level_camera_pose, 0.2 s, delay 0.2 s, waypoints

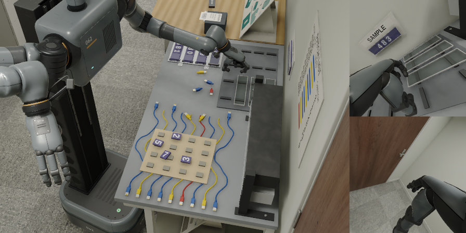R -299 814 614, -1 100 0, 31 0 -95, 96, tips 17 -13 122, 29 106 123, 6 107 125, -18 107 121. L 269 1241 1448, 0 100 0, -100 0 2, 29, tips 17 -15 108, 27 -77 108, 6 -44 75, -13 -40 66. Base. Camera 1296, -1 73 68, 100 1 0
R425703404499600500531500405096t500500500i500500500m500500500r500500500 L567810612500600500400500502029t500500500i500500500m500500500r500500500 B500500500

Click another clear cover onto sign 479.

R425703404499600500532500405096 L573813595500600498400500502028t499500500r500500499
